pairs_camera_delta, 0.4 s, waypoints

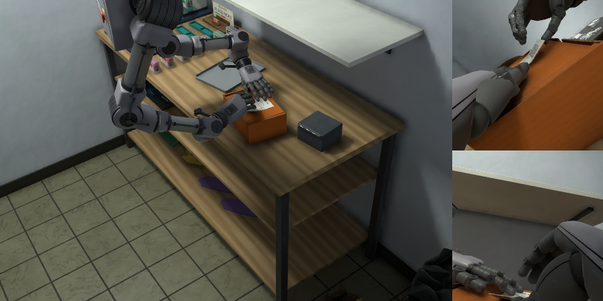R 65 -178 1933, 46 -13 88, 58 -70 -41, 25, tips 15 24 124, 22 64 126, 5 64 125, -12 64 121, -32 65 110. L 106 -199 2088, 21 92 33, -34 -25 91, 31, tips 56 -104 74, 30 -144 96, 5 -155 99, -20 -146 96, -44 -122 86. Base. Camera 1205, -6 -77 -63

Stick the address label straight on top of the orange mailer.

R: position x=-9 y=+36 z=-28 grip=+4 thumb thumb_x=+0 thumb_y=+2 thumb_z=+1 index index_x=+0 index_y=+5 index_z=+0 middle middle_x=+0 middle_y=+5 middle_z=+1 ring ring_x=+0 ring_y=+4 ring_z=+0 little little_x=-1 little_y=+4 little_z=+0 | L: position x=-2 y=+2 z=+2 rotation rx=+0.8 ry=-0.6 rz=+0.4 grip=-3 thumb thumb_x=+0 thumb_y=+0 thumb_z=+0 index index_x=+0 index_y=+2 index_z=+3 middle middle_x=+0 middle_y=+3 middle_z=+4 ring ring_x=+0 ring_y=+4 ring_z=+4 little little_x=+0 little_y=+0 little_z=+0 | base forward=+0 left=+0 turn_left=+0.0
